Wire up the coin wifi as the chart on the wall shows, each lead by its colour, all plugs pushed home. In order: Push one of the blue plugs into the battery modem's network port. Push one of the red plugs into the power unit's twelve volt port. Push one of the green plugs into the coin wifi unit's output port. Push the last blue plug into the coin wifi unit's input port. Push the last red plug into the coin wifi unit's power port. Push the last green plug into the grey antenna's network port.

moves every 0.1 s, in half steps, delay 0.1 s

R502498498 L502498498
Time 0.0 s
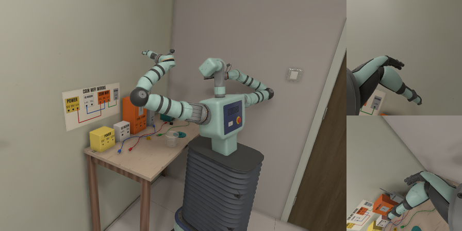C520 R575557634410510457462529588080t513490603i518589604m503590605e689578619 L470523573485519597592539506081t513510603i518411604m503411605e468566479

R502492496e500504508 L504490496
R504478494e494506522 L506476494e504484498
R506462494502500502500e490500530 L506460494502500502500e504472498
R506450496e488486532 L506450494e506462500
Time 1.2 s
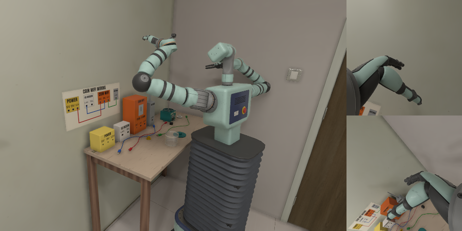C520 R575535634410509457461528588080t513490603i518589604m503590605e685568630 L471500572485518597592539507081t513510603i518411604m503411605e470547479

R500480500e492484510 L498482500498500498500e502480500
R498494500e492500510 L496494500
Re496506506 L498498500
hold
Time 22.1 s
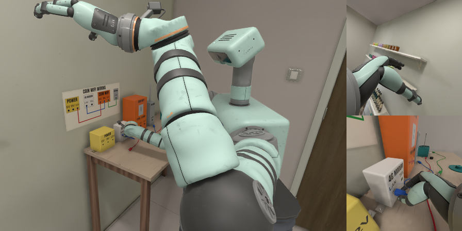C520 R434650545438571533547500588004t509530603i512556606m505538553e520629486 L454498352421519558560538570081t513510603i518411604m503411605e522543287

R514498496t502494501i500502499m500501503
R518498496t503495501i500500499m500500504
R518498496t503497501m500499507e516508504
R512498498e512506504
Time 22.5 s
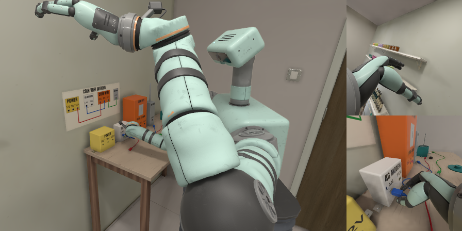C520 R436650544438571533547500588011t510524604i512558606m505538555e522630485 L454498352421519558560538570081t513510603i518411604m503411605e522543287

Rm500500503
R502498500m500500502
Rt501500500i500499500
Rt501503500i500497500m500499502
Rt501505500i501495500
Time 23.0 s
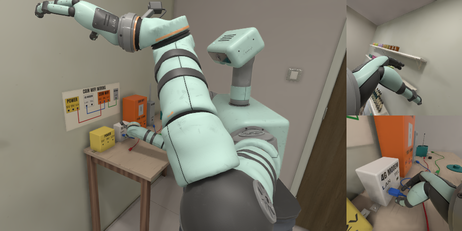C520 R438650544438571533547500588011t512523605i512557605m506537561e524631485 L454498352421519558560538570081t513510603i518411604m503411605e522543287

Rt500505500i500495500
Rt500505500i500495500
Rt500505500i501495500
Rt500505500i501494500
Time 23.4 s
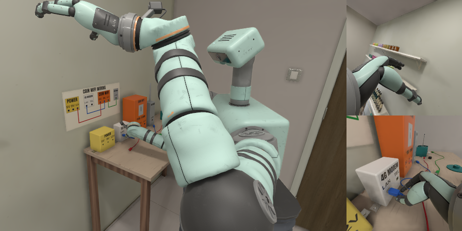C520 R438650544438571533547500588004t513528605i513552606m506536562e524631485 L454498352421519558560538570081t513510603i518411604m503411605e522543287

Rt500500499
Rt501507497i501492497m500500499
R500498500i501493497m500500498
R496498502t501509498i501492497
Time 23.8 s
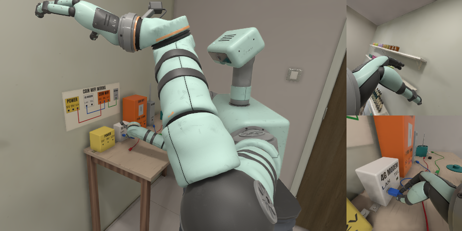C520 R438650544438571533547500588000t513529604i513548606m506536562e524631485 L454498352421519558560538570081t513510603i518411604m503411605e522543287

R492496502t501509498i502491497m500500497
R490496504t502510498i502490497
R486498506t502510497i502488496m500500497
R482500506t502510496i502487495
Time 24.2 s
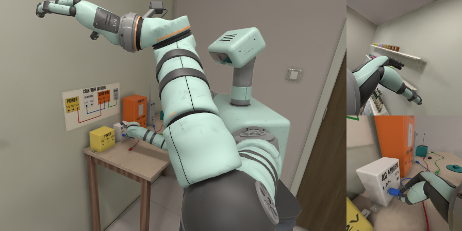C520 R437650544438571533547499588000t512532604i513548605m506536559e523631485 L455497352421519558560538570081t513510603i518411604m503411605e522543287

R480500506t503512496
R476500508i503485494m500500499
R474502508t503513496i503484494
Rt503514495i503483493
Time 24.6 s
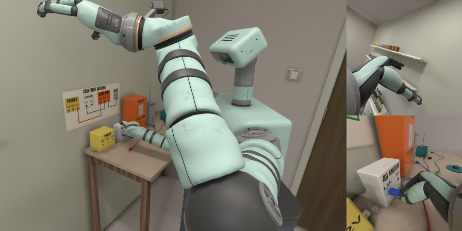C520 R436650545438571534547499588000t511534604i513549606m506536557e521630486 L456497352421519558560539570081t513510603i518411604m503411605e522543287

Rt503515494i503482493
R480500508t504516493i504481492m500501499
Ri504480491
Rt504517492i504479490
R478500508t504518492i504478490m500500499
R476500510t504519491i504477489
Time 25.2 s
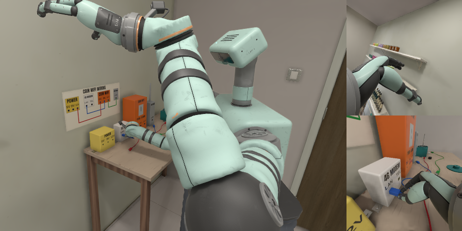C520 R436650544439571534548499588000t511534604i513548605m506537556e521629486 L456497351421519558560539570081t513510603i518411604m503411605e522543287

Rt504520491i505476489m500500499
Rt505521490i505475488m500500499
R486500506t505522489
R496500502t505523489i506474487m500500499
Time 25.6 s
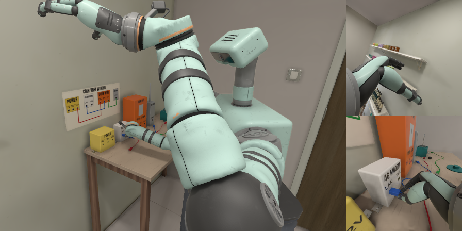C520 R436650544439571534548499588000t511534604i513548605m506537555e521629486 L456497351421519558560539570081t513510603i518411604m503411605e522543287

R502500500t505524488i506473486m500500499
R506500498t504525487i506472485
R506498498
hold
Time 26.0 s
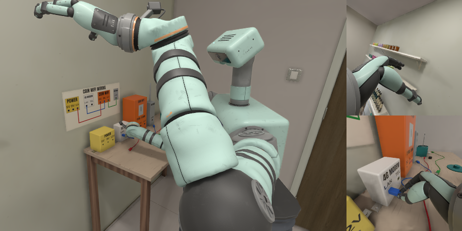C520 R437650544438571533547500588000t513534604i513547605m506538554e523631485 L454498352421519558560538570081t513510603i518411604m503411605e522543287

hold
hold
R500498500m500500499
Rt502517492i504481491m500500501
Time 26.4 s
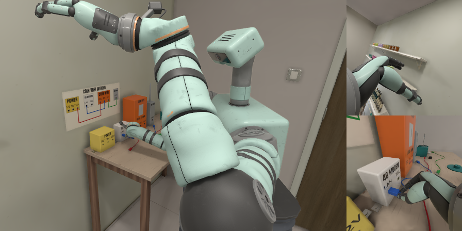C520 R437650544438571533547500588000t513533604i514547605m506537554e523631485 L454498352421519558560538570081t513510603i518411604m503411605e522543287

R502496500t501499499i501498498
R502494498t500487501i499511500m499500505
Rt500485501i499513500m499499504
Rt500486500i499514500
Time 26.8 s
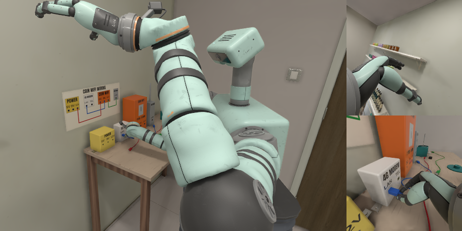C520 R437650544438571533547500588004t513528604i513551605m505537557e523631485 L454498352421519558560538570081t513510603i518411604m503411605e522543287

R504496500t500494500i500507500m500500502
Ri500501500m500500502
hold
R510492498500494500500t500501500m500499503
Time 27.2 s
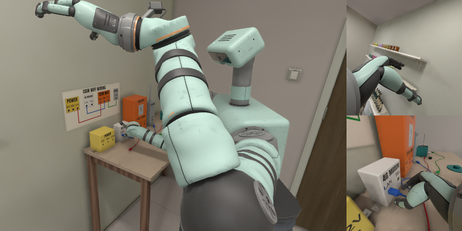C520 R437650544438571533547500588018t513518604i513561605m505537560e523631485 L454498352421519558560538570081t513510603i518411604m503411605e522543287

R518484494500486500500m500500502
R520482494500476500500m500500502
R520482494500468502500e552512530
R518484496500464502500e554508540
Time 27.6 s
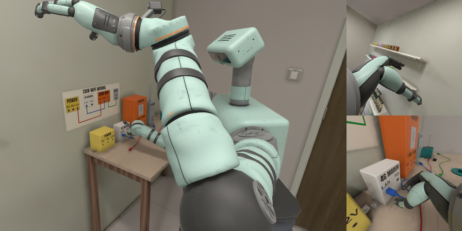C520 R440647543434571524534500594016t513519604i513560605m505536562e529633486 L454498352421519558560538570081t513510603i518411604m503411605e522543287

R514486498500464500500e550502540
R514488498500464500500e548498542
R514488496500464500500e548494546
R514488498498462500500
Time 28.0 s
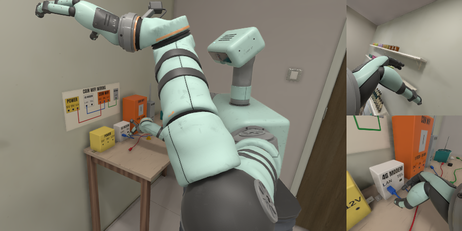C520 R443645541430571505507499600016t513519604i513560605m505536562e540634495 L454498352421519558560538570081t513510603i518411604m503411605e522543287

R512490498498462500500
R512490498500464500500
R514490498500464500500
R512490496498464502500
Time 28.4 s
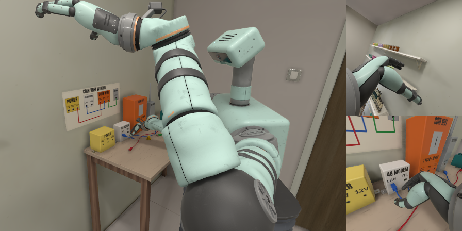C520 R445643540431571485479500598016t513519604i513560605m505536562e550631506 L454498352421519558560538570081t513510603i518411604m503411605e522543287

R512490496498464502500
R512492496500464500500
R512494496500464500500
R512498496500464500500
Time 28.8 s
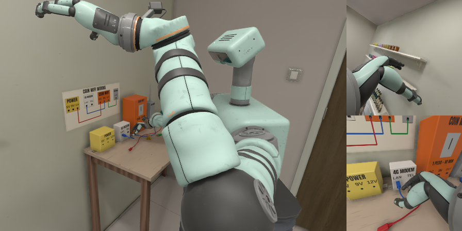C520 R448642538438571467453500588016t513519604i513560605m505536562e558623518 L454498352421519558560538570081t513510603i518411604m503411605e522543287

R510500494500464500500
R510502494498462500500
R508504494498462500500
R508508496500464500500
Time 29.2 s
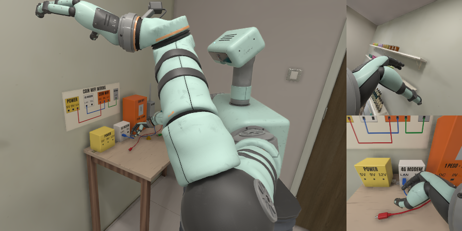C520 R450643536450571450430500571016t513519604i513560605m505536562e562612529 L454498352421519558560538570081t513510603i518411604m503411605e522543287

R508512496500466500500
R506512496500464500500
R504512494500464500500
R506512492500472500500
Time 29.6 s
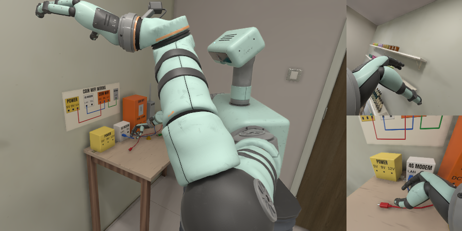C520 R452646535465571439413500550016t513519604i513560605m505536562e559606533 L454498352421519558560538570081t513510603i518411604m503411605e522543287

R506510492500480500500
hold
hold
hold
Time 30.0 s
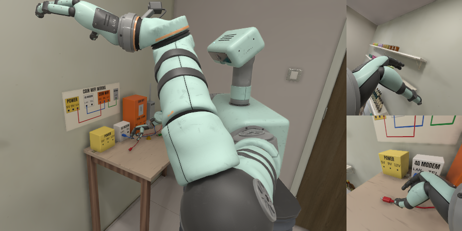C520 R452648534473571435408500539016t513519604i513560605m505536562e555608532 L454498352421519558560538570081t513510603i518411604m503411605e522543287

hold
R498502488506496498500
R494508478512494496500
R488516468520492494500
R484524460526488492500
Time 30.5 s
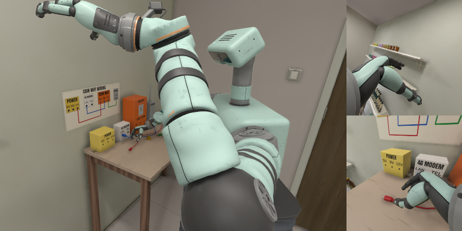C520 R452650532475574437407500536016t513519604i513560605m505536562e554608532 L454498352421519558560539570081t513510603i518411604m503411605e522543287

R486530464522490492500
R490534472514494494500
R496528482508496498500
R500520490
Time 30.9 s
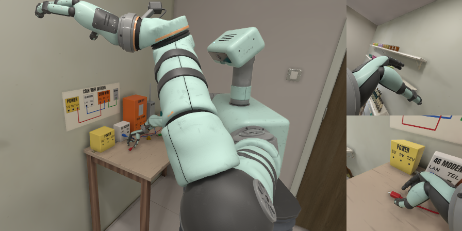C520 R449657525484584448405500530016t513519604i513560605m505536562e550608531 L454498352421519558560538570081t513510603i518411604m503411605e522543287

R500508496500500500500
hold
hold
hold
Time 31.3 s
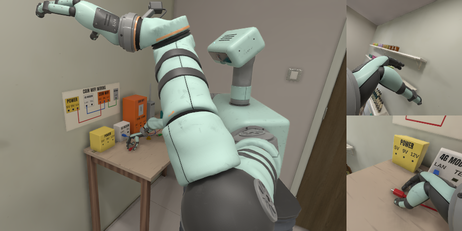C520 R448661523484585449404500529016t513519604i513560605m505536562e549609530 L454498352421519558560538570081t513510603i518411604m503411605e522543287

Rt500505500i500496500
hold
Ri500496500
Rt500504500i500496500
Rt499504500i500496500
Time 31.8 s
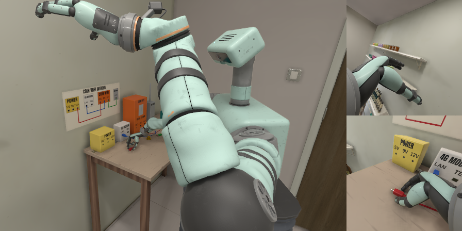C520 R448661523484585449404500529010t513523604i513556605m505536562e549609530 L454498352421519558560538570081t513510603i518411604m503411605e522543287

Ri500496500
Rt499504500i500496500
Rt499504500i500496500
Rt499505500i500495500
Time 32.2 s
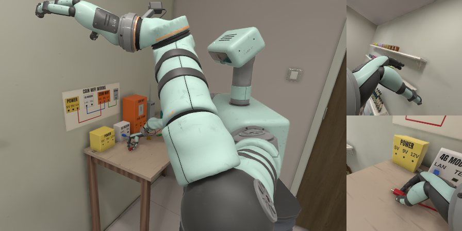C520 R448660523484585449404500529004t513527605i513552605m505536562e549609530 L454498352421519558560538570081t513510603i518411604m503411605e522543287

Rt500502500i500499500
Rt500507498i501493498m500500499
Rt501514495i502486495m500500497
Ri502487495
Rt500508497i501492497m500500497
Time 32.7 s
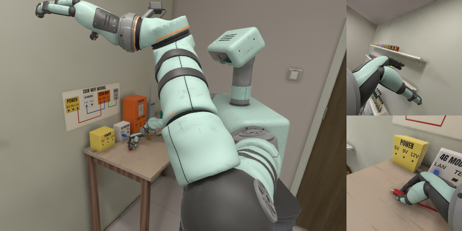C520 R448660523484585449404500529001t513529605i513550605m505536561e549609530 L454498352421519558560538570081t513510603i518411604m503411605e522543287

Rm500500497
hold
Rm500500497
hold
hold
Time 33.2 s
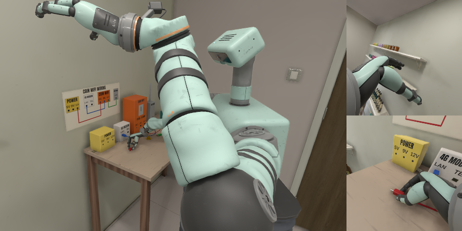C520 R448661523484585449404500529002t513529604i513550605m505537557e549609530 L454498352421519558560538570081t513510603i518411604m503411605e522543287

R502484500500506500500m500500498
R502472498500512500500
R504468498500522500500
R504468496500530500500m500501498
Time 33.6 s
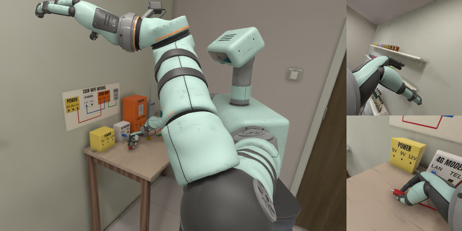C520 R448657523481585451407500536002t513529604i513550605m505537555e550608531 L454498352421519558560538570081t513510603i518411604m503411605e522543287

R504470494500534500500
R502472494500536500500t501511496i502490496
R500474494500536500500t501512496i502488496
R498476494500536500500t501508498i501493498
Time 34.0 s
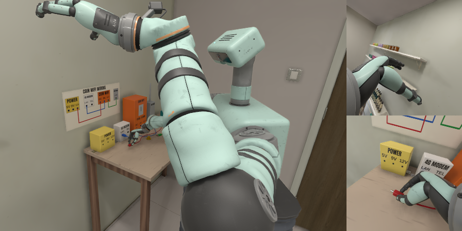C520 R448651523469585457419500559000t513530604i513549605m505538553e555608531 L454498352421519558560538570081t513510603i518411604m503411605e522543287

R498476494500536502500
R498478492500536502500t500505499i501492497
R494480492500536500500t500507498i502489496
R490482492500536500500t500508497i502488495
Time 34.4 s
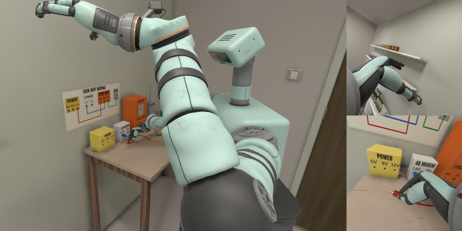C520 R447647522458585468439500579000t513533603i513548605m505538553e555616525 L454498352421519558560538570081t513510603i518411604m503411605e522543287

R488488492500536500500t501510496i503486494
R486492492500536500500t501512495i503484493
R484496492500536500500t501512495
R484498494500536500500t500513495i502482492
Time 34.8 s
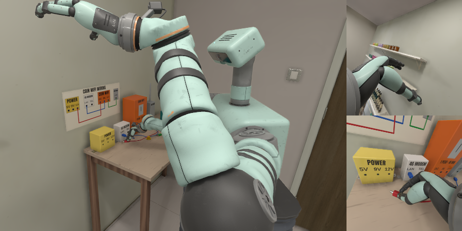C520 R443645521451585480463500593000t514534603i514548605m505538553e548624516 L454498352421519558560538570081t513510603i518411604m503411605e522543287

R484500494500536500500
R484502496502536500500
R484504498502536500500e454510456
R484504498500536500500
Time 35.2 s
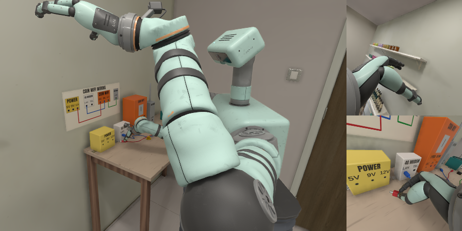C520 R439646521447585495490500600000t514535603i516549605m505538553e538630504 L454498352421519558560538570081t513510603i518411604m503411605e522543287

R482504500500534500500t500509496i501483492
R482506502500534500500t500507497i500484493
R482506502500536500500t501509497i500482492
R480504504502536500500t502511496i499481491
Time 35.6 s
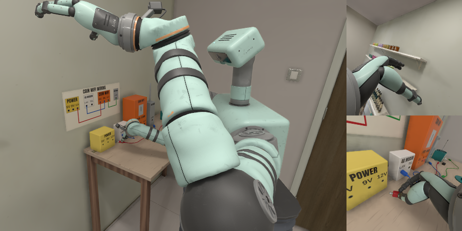C520 R435648521448585509517501598000t512534603i516548605m505538553e528630494 L454498352421519558560538570081t513510603i518411604m503411605e522543287

R478504504502536500500
R478504506500534500500t501513495i503482492
R478504508500524500500
R482502508500514500500
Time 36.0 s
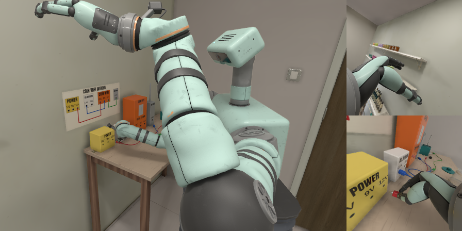C520 R430649523452585522542500591000t514534603i516548605m505538553e516626485 L454498352421519558560538570081t513510603i518411604m503411605e522543287

R490498508500508500500t501507498i499487494
Rt501502499i497491496
hold
Ri499492497
